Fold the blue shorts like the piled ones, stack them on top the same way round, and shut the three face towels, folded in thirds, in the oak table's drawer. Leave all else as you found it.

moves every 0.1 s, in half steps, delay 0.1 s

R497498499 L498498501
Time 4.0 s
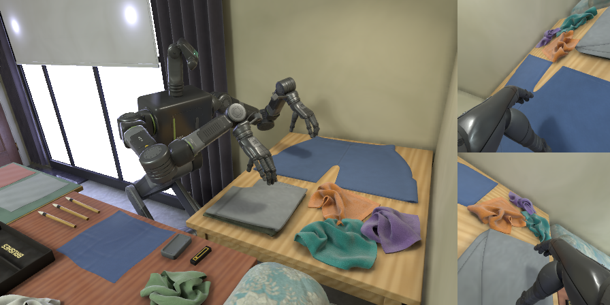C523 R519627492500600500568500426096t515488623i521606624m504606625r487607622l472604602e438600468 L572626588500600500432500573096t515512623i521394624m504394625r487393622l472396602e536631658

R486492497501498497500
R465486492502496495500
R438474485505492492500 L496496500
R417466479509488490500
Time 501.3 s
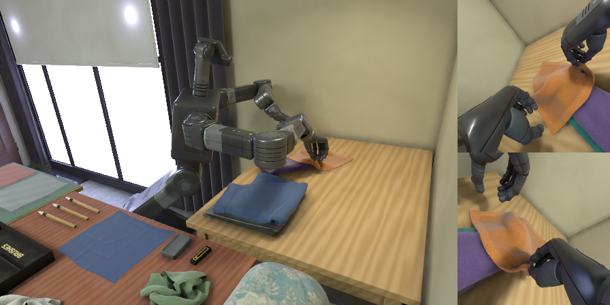C523 R579641549515599497568491573000t516547622i522558626m504551624r488549621l473550609e524590461 L557637592502600500400502491030t515476624i521431625m504431626r488431621l472428610e536592669

R491452505502518512500 L486548492500502496500e503526492
R490462506502514510500t502513494i499485494r500499500 L489540494500500496500e503526492
R493472505502510506500m501496499l500499500 L494524496
R494486502501504502500 L496512500
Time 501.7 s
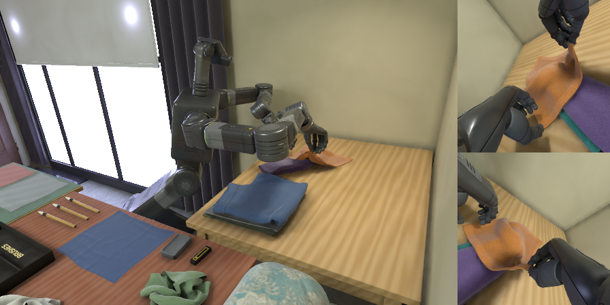C523 R577631550507600498576496564000t516546622i521557627m504552624r488548622l473550609e525584463 L555647591505600500400505492030t515476624i521431625m504431626r488431621l472428610e536598667

hold
hold
Rm500496498
hold
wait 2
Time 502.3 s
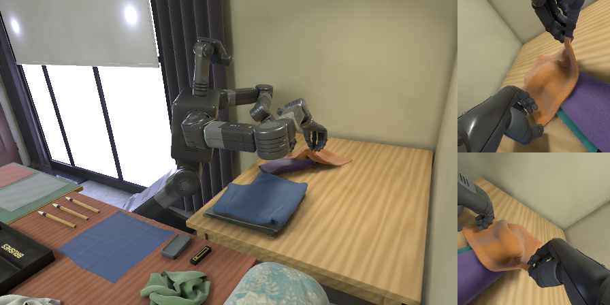C523 R577630551506600498577496564000t516546622i522557627m504551624r488548621l473549609e525584463 L555648591505600500400505492030t515476624i521431625m504431626r488431621l472428610e536598667

L501498502
hold
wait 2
L498504501
L498510501
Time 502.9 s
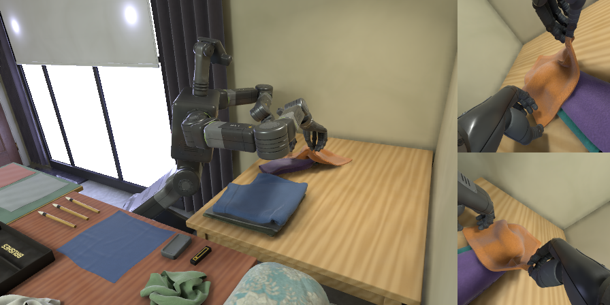C523 R577630551506600498577496564000t516546622i522557627m504551624r488548621l473549609e525584463 L555648591505600500400505492030t515476624i521431625m504431626r488431621l472428610e536598667

L496516501
L498518501
L498520501
L498520501
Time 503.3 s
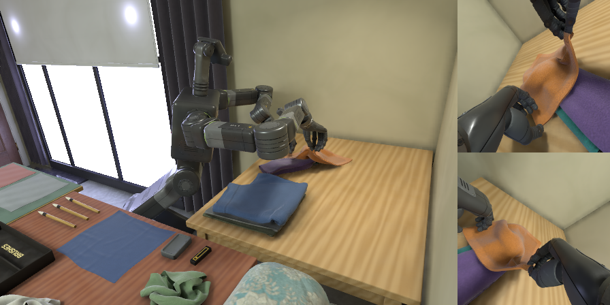C523 R577630551506600498577496564000t516546622i522557627m504551624r488548621l473549609e525584463 L555651591505600500400505492030t515476624i521431625m504431626r488431621l472428610e536600667

L498518501
L498514501
hold
Lt500499500
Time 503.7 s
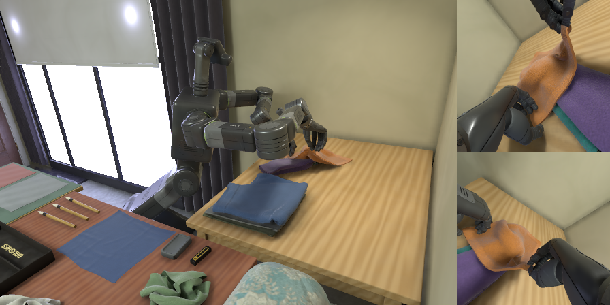C523 R577630551506600498577496564000t516546622i522557627m504551624r488548621l473549609e525584463 L555654591506600500400506492030t515476624i521431625m504431625r488431621l472428610e536602667

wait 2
L499506503r500503500l500503500
Lt501492498i500504499m500502499r500506500l500506500
L499506503501500497500t502478494i500511497m500506498
Lt502474492i500513497m500507498
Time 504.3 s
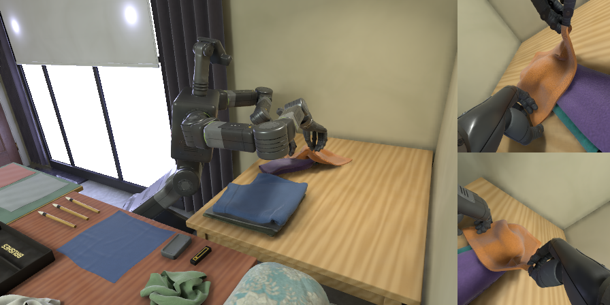C523 R577630551506600498577496564000t516546622i522557627m504551624r488548621l473549609e525584463 L555654591505600500400505492029t515475624i521431625m504432625r488433621l472431610e535602668

Lt503469486i500517494m500510497r500502500l500502500
R498496501 L496502500499500498500t503475486i499517494m500510497r500503500l500503500
Lt503477487r500504500l500504500
L498500501501502497500t503476487i499518493m500508498l500504500
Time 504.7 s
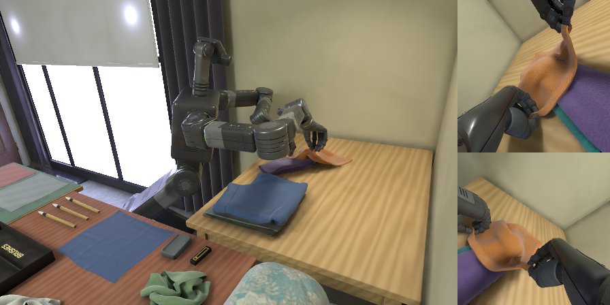C523 R577630551506600498577496564000t516546622i522557627m504551624r488548621l473549609e525584463 L555655591507600500401507492000t517455619i521440623m504440622r488438621l472435610e535603668

L498500501501502497500t504475486i500520493m501508498r500503500l500503500
L498502501501500497500t504474485i501521492m501509497r500503500l500503500
L498502501500500496500m501510497r500503500l500503500
L496502501500500496500t504473484i499522491m500510496r500503500l500503500
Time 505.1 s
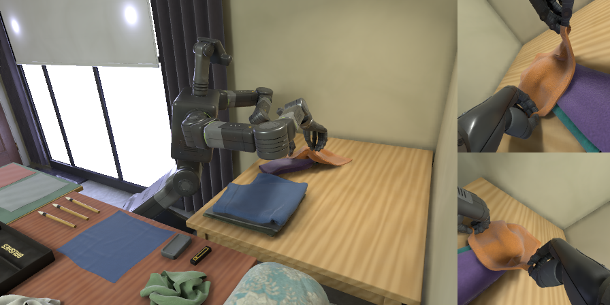C523 R577630551506600498577496564000t516546622i522557627m504551624r488548621l473549609e525584463 L555654591509600500401509492000t517455620i521440624m504441623r488442621l472440610e535603667

Lt502473484m500509497r500503500l500503500
hold
Lt502475486i496521492r500502500l500502500
Lt503472484i496523491m501509497
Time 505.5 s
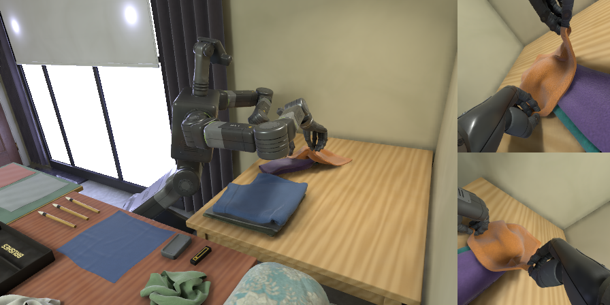C523 R577630551506600498577496564000t516546622i522557627m504551624r488548621l473549609e525584463 L555654591512599500401512492000t518454620i524441625m504445623r488446621l472444610e536603667

L498502501t503471483m501509496r500502500l500502500
L498502501502500499500t504470482i495524490m500510496r500502500
Li501525489r500502500l500502500
hold
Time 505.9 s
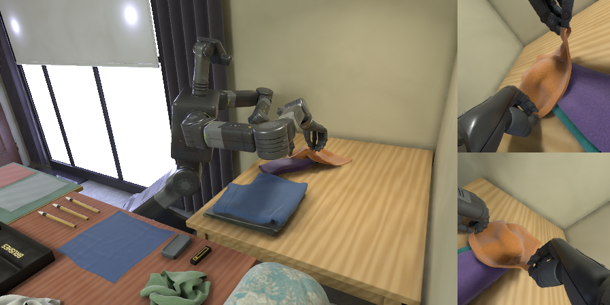C523 R577630551506600498577496564000t516546622i522557627m504551624r488548621l473549609e525584463 L555654591512599501401512492000t515454620i519441626m504446624r488447622l472446610e536603667

Lt504470481i497526488m501511495r500502500l500502500
hold
hold
hold
R500492500500504500500 L499492503499498503500t504469481
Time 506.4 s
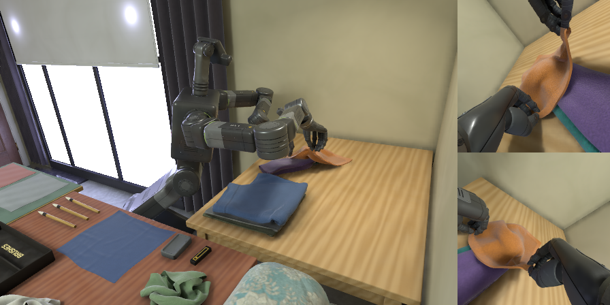C523 R577630551506600498577496564000t516546622i522557627m504551624r488548621l473549609e525584463 L555654591513599501401513492000t516453620i522441626m502447624r488450622l472448610e536603667

R499486498500506500500 L501476502500496504500e504480499
R500476496500510500500 L505456502500494506500i498527488l500501500e506468498
R500470494500512500500 L507442502500494506500m503511495r500501500e506462498
R503466492500514500500 L509438501500494506500t505469480i498528487e504464499
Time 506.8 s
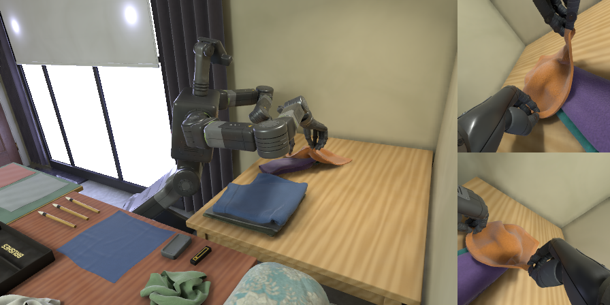C523 R577627550506600498581497559000t516546622i522557627m504551624r488548621l473549609e525582463 L556648591509600501401509489000t516453621i521441626m503447624r488450622l472449610e536598667

R503466492500516500500 L511438502500494506500t505468480
R503464492500516500500 L515436505500492504500r500501500
R503464492498514501500 L516438507499492503500e499452503
R503462492498514501500 L518438508499492503500l500501500e496440506
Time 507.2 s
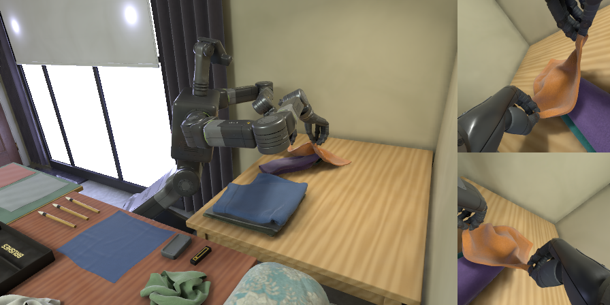C523 R578621548505600497586497551000t516546622i522557627m504551624r488548621l473549609e525579464 L559636592506600501401506484000t517453621i522441626m505447625r488451622l472449610e537591666

R503462492499514503500 L521438509499492503500e494444502
R503462492499514503500 L521440509499492503500e493456505
R506462493498514501500 L521442511499492503500e491454504
R507462495498514501500 L524444512499494503500e487448505
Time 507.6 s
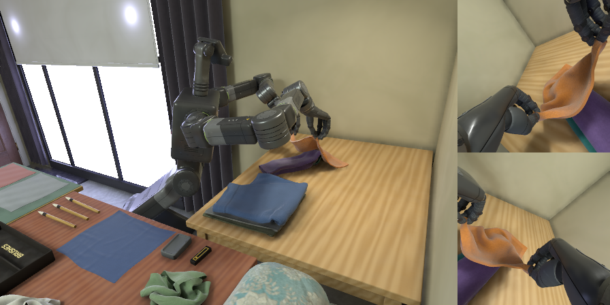C523 R579615546504600496590498544000t516546622i522557627m504551624r488548621l473549609e525576465 L563626593504600501402504480000t517453621i522441626m505447625r488452622l472450610e536583667

R507460495500514500500 L527444513499494503500e487452505
R507462495501512502500 L525446514501496502500
R507462495500512500500 L527444515501496502500
R507462497498512501500 L528444517499496503500
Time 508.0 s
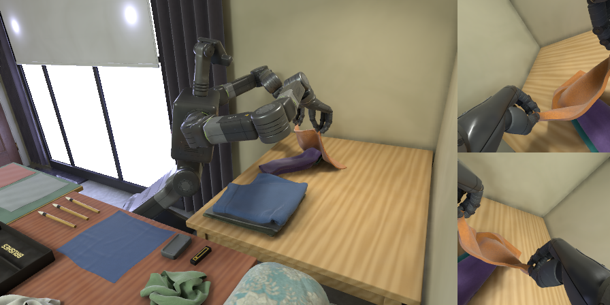C523 R581608545503600496593499536000t516546622i522557627m504551624r488548621l473549609e525572466 L568616596502600500403502476000t517453621i522441626m505447625r488452622l473450610e534575668

R507462495498514501500 L531448518499496503500
R505468496499512503500 L525456516499496503500
R503476497500508500500 L520466514
R502486499500504500500 L509480507500498500500
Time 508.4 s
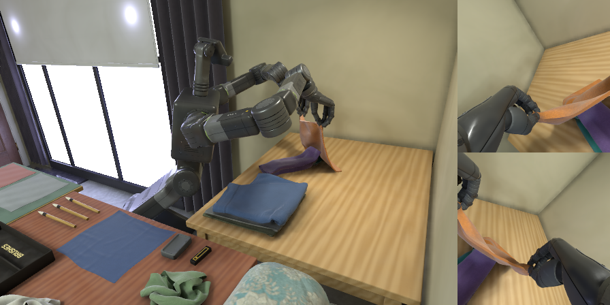C523 R582601545501600495596500528000t516546622i522557627m504551624r488548621l473549609e526568469 L574607599500600500403500474000t517453621i522441626m505447625r488452622l473450610e532571669

R500492500
hold
hold
hold
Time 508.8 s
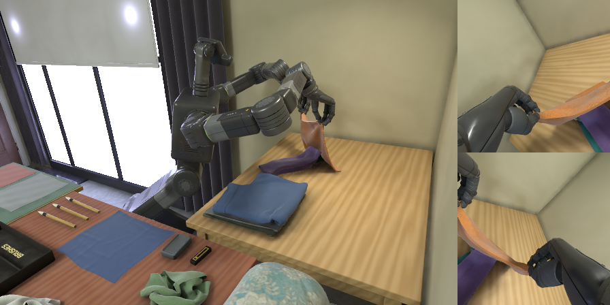C523 R583600545501600495596500527000t516546622i522557627m504551624r488548621l473549609e526567469 L574605599500600500404500473000t517453621i522441626m505447625r488452622l473450610e532570669

hold
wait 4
R501486502502502499500 L501494502
R503476503504502500500 L503488503
R504468505505502502500 L506484504
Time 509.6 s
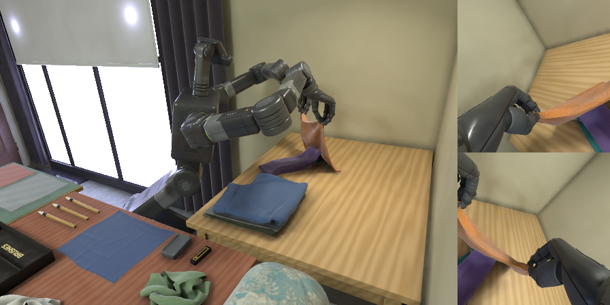C523 R583598545501600496596500526000t516546622i522557627m504551624r488548621l473549609e526567470 L575605599500600500404500474000t517453621i522441626m505447625r488452622l473450610e532570669

R504468505505502502500 L507482506
R506468504504502500500 L507484506
R506468504504502500500 L504484505
R503478503 L501490504
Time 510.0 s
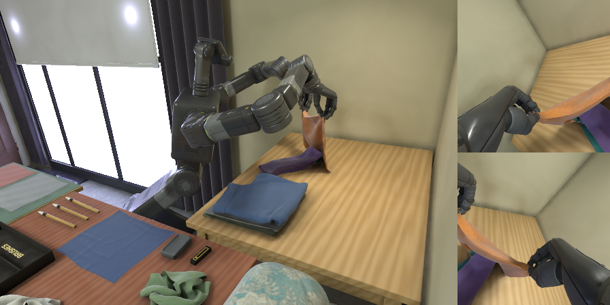C523 R584593546500600499597500525000t516546622i522557627m504551624r488548621l473549609e526566471 L576602600500600500404500473000t517453621i522441626m505447625r488452622l473450610e532570669

hold
hold
hold
hold
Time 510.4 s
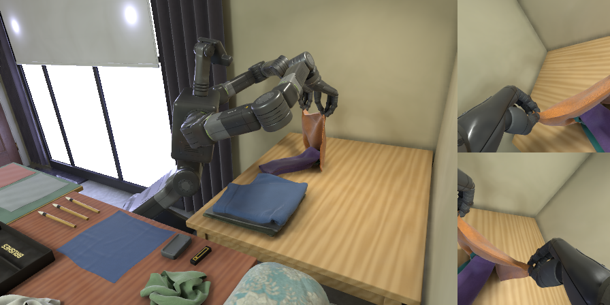C523 R585592546500600500597500525000t516546622i522557627m504551624r488548621l473549609e526565472 L577601601500600500404500473000t517453621i522441626m505447625r488452622l473450610e531569669

hold
hold
hold
hold
